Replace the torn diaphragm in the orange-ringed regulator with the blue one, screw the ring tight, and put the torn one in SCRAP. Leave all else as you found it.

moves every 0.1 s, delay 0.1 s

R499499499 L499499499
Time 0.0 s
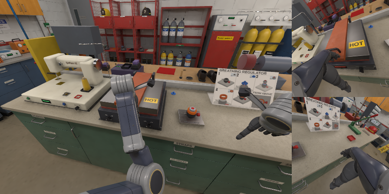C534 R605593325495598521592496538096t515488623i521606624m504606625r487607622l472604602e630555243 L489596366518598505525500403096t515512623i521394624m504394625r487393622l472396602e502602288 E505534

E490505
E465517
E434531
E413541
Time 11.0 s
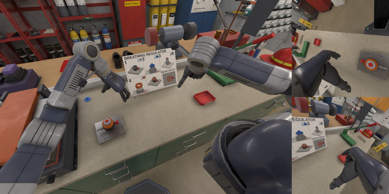C547 R552588363486598517566496575072t515488623i515605624m506543574r490540566l479539559e611551300 L462606349474594521407470523096t515512623i523394624m506394625r490460566l479461560e424586289 E478547

L481522480488516494500e479493491
L481518481489513493500e482492493
L482515483491510492500e484493494
L484513485493508492500e485494493
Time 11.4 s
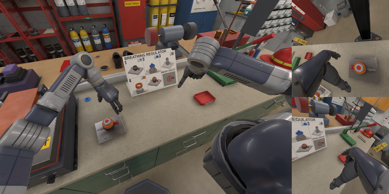C547 R552588363486598517566496575072t515488623i515605624m506543574r490540566l479539559e611551300 L455616341487599509413484547096t515512623i523394624m506394625r490460566l479461560e414583286 E478547

L486510487494506493500e489495495
L488507489495505494500e492496496
L491505491496503495500e494496497
L493503493498502497500e496498498
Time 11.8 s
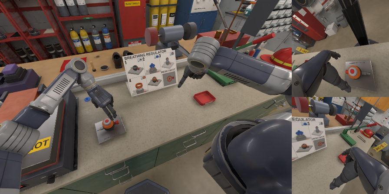C547 R552588363486598517566496575072t515488623i515605624m506543574r490540566l479539559e612551300 L450620336498600502417497556096t515512623i523394624m506394625r490460566l479461560e408581283 E478547

L496502496499501498500e498498499
hold
hold
hold
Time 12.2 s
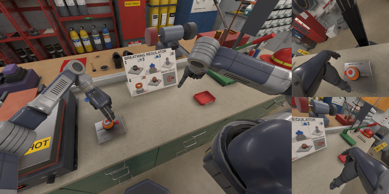C547 R552588363486598517566496575072t515488623i515605624m506543574r490540566l479539559e611551300 L448621335500600500418500557096t515512623i523394624m506394625r490460566l479461560e406580282 E478547

L499499498
hold
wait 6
R496502498501494498500t500505502i500489502 L499508498500503500500t500495501i500508501m500505500
R492505498501489495500t500512502i500483502 L499518498500507500500t500488501m500512500
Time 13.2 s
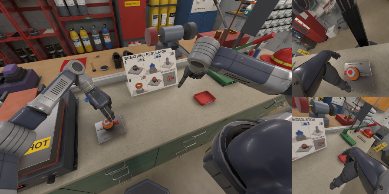C547 R552588363486598517565496576071t515488623i515605624m506543574r490540566l479539559e611551300 L448621335500600500418500557096t515512623i523395624m506394625r490460566l479461560e406580282 E478547

R490507497501486494500t500511501i500485501 L498524498500510501500t500492501i500507500m500511500
R489508497502484494500t500511500i500489500 L498527498500511501500t500494500i501505500m500505500
R490508497502483494500t500509500i500491500e502502496 L498527498500512500500t500495501m500502500
R489508497502483494500t500511500i500496500 L499524498500513500500t500483501i500508501m500507500r500500497l500499498
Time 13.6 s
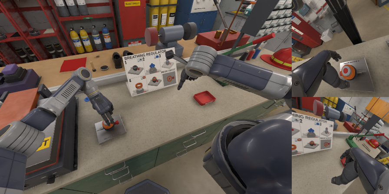C547 R548592362492598516546489588047t515503625i515585626m506543574r490540566l479539559e612553299 L448633334500600499428500569080t515501624i524406625m506405625r490460566l479461560e410583283 E478547

R489508496502483494500t500502500i500500499 L499520498501512500500t500495500i500503500m500503500r500500499l500500499
R489508496502484493500t500509500i501489499m500500499r500500499l500500499 L499516498501511500500t500504499i500499500m500499500r500500501l500500501
R489507497502484493500t500501500i500498500m500501500r500501500l500500501 L499511499500509500500l500500501
R489507497502483494500t500502499r500500501l500500501e501502497 L500508499500507500500
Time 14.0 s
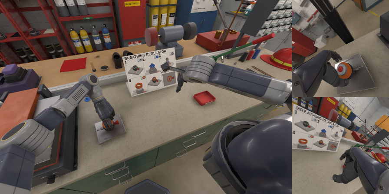C547 R544596361498598517520484597034t515512625i515577625m506543574r490540566l479539559e613554297 L447641334500600500441500581073t515496625i524408626m506408625r490460566l479461560e415585286 E478547

R490508497502484494500t500501499r500500501e501500497 L500504498500510500500t500502500
R489508496502484494500t500502500 L500501498500513500500
R489508496501483494500m500499500 L500499499500514500500
R490508497501483494500 L499499498500514500500
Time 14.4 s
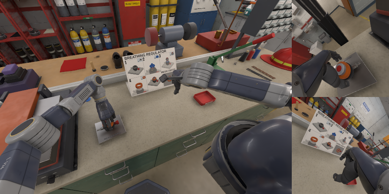C547 R539600361502598520493480598034t515513624i515580625m506544574r490540566l479539560e614555296 L448643335500600500456500590077t515500624i524407626m506407625r490460566l479461560e419584288 E478547

R490508497502484494500 L499499498500509500500
R489508497502484494500e500498500
R489508497502484493500
R489508497502483493500
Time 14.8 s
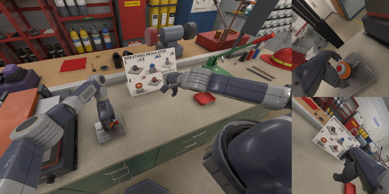C547 R535604360507597523467481592033t515513625i515580625m506543574r490540566l479539560e614555295 L447643335500600499466500594077t515500624i524407626m506407625r490460566l479461560e422583290 E478547

R489508496502483494500
R490508496502484494500
R490508497502484494500
R490508497501484494500
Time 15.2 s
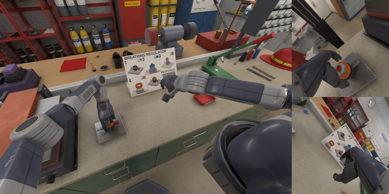C547 R531608360510596528443483580033t515513625i515580625m506543574r490540566l479539560e614555296 L447643335500600499466500594077t515500624i524407626m506407625r490460566l479461560e422583290 E478547

R489508496501484494500e496492506
R489508496502483494500e495489506
R490508497502483494500e495489506
R490508497502484494500
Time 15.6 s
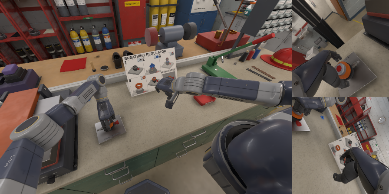C547 R526612359512594533423488563033t515513625i515580625m506543574r490540566l479539560e613552297 L447643335500600499466500594077t515500624i524407626m506407625r490460566l479461560e422583290 E478547

R490507497502484494500
R490508496501484494500
R491507496501486494500
R492506497501487495500
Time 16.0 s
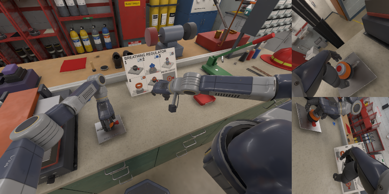C547 R522616358512592537409495542033t515513625i515580625m506543574r490540566l479539560e610547301 L447643335500600499466500594077t515500624i524407626m506407625r490460566l479461560e422583290 E478547

R493505497501489496500
R494503498501492497500e496501507
R497502498501496498500
hold
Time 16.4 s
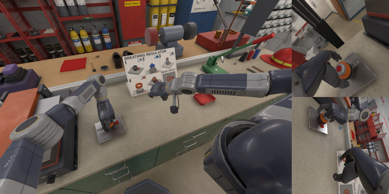C547 R520618358512591541404500528033t515513625i515580625m506543574r490540566l479539560e607545304 L447643335500600499466500594077t515500624i524407626m506407625r490460566l479461560e422583290 E478547

hold
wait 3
R499499497 L499499497
hold
hold
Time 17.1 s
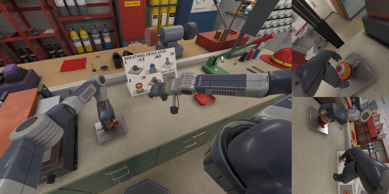C547 R519618358512590541404500528033t515513625i515580625m506543574r490540566l479539560e607545304 L447643334500600499466500594077t515500624i524407626m506407625r490460566l479461560e422583289 E478547

hold
L500502498501500500500t500495500i500504500m500505500
L501504498501499500500
R499499498 Li500504500m500505500
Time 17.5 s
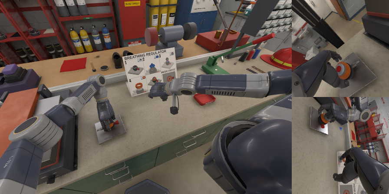C547 R519618358512590541404500528033t515513625i515580625m506543574r490540566l479539560e607545304 L447644334500600500465500594072t515497624i524410626m506410625r490460566l479461560e421584289 E478547

L500500499500499500500t500496500i500504500m500505500
L500500499500498500500t500496500i500504500m500505500
Lt500496500i500504500m500505500
Lt500496500i500504500m500505500
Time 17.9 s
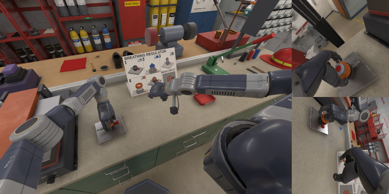C547 R519618357512590541404500528033t515513625i515580625m506543574r490540566l479539560e607545304 L448644334500600500463500593062t515492624i524415626m506416625r490460566l479461560e421584289 E478547

L499499498500499500500t500496500i500504500m500505500
L499499498500497500500t500501500i500505500m500505500
L500499498500495500500i500505500m501500500
L499499498501489500500i500505500e492500497
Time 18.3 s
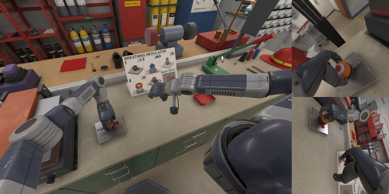C547 R519618357512590541404500528033t515513625i515580625m506543574r490540566l479539560e607545304 L448644334500600500460500592057t515492624i524420626m506420626r490460566l479461560e421584289 E478547

L499499499501480500500t500496500i500502499m500503499
L499500499500466500500t501486499i499506499m499508498r500500498l500500498
L500500499500453499500t501477497i498510498m499512497r500500497l501500497e467519472
L499499499501448500500t501476496i498512498m499513497r500500497
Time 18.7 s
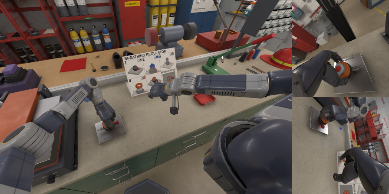C547 R519618358512590541404500528033t515513625i515580625m506543574r490540566l479539560e607545304 L448645334499600500427499569053t515489624i524421625m506420625r490460565l478461558e414587285 E478547

L499499499501447500500t501475496i499514498m500515497r500500497l501499497
L499499499501446499500r500500497e472525455
L498499499501446500500r500500497l500500498
L498499499501447500500i498514498m499516496r500500497l500500498
